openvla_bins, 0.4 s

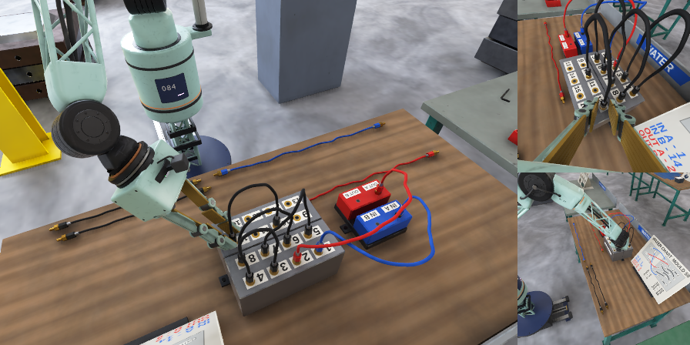R -71 135 662, 61 60 52, -14 73 -67, 26. Base. Camera 721, -3 -68 -73

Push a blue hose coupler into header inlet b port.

112 100 128 131 107 137 43 128 128 128
